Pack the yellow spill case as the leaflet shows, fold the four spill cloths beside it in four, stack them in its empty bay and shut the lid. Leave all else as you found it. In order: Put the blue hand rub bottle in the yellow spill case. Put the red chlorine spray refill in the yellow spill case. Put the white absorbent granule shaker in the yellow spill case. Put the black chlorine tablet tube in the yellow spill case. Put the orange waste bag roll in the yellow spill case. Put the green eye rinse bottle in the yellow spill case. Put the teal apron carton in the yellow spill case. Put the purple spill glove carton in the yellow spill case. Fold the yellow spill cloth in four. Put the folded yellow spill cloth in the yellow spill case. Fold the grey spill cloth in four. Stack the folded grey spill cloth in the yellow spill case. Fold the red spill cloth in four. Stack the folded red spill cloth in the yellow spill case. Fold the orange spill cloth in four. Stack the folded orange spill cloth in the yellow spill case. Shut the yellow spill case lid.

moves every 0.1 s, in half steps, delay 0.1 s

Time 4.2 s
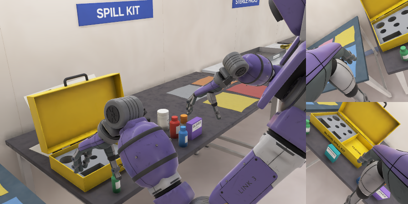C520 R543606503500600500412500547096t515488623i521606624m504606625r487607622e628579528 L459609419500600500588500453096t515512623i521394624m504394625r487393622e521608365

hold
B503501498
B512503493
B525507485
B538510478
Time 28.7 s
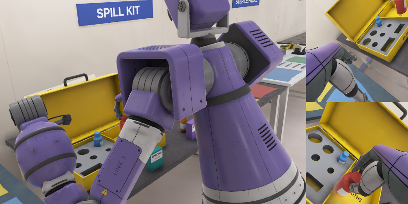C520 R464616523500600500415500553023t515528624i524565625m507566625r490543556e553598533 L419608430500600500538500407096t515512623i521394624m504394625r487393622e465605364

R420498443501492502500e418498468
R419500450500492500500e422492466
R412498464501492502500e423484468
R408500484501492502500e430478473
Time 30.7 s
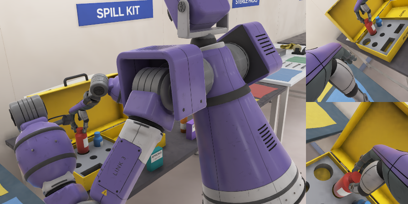C520 R421625518499600500409499542023t516528624i524566625m506566625r490543556e517590517 L419608430500600500538500407096t515512623i521394624m504394625r487393622e465605364

R502504499
R502506499
R500508500
R500508500
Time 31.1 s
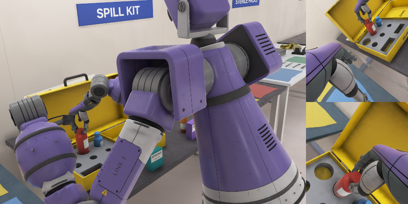C520 R421626518499600500409499542023t516528624i524566625m506566625r490543556e517591517 L419608430501600500538500407096t515512623i521394624m504394625r487393622e465605364

R500510500
R500510500
R500510500
R500510500
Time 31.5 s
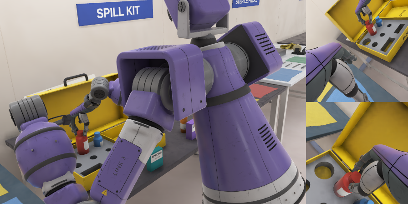C520 R421628518499600500409499542023t516528624i524566625m506566625r490543556e517592517 L419608430501600500538500407096t515512623i521394624m504394625r487393622e465605364

R500510500t501514496
R500508500
R500508500
R500510500
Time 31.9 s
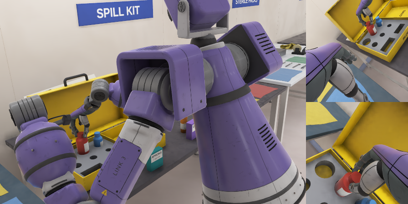C520 R421630518499600500409499542023t516528624i524566625m506566625r490543556e518592516 L419608430501600500538500407096t515512623i521394624m504394625r487393622e465605364

R500510500
R500510500
R500508500
R500510500
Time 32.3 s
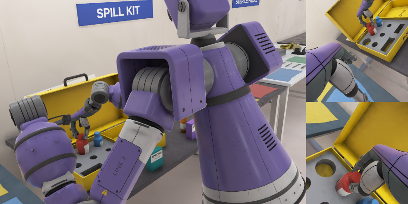C520 R421632518499600500409500542023t516528624i524566625m506566625r490543556e518593516 L419608430500600500538500407096t515512623i521394624m504394625r487393622e465605364

R500508500
R499510498
R499510498
R502510499
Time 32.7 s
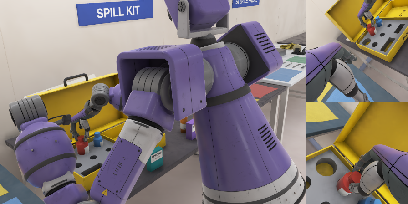C520 R421635518499600500409499542023t516528624i524566625m506566625r490543556e518594515 L419608430500600500538500407096t515512623i521394624m504394625r487393622e465605364

R502510499
R500498500
hold
hold
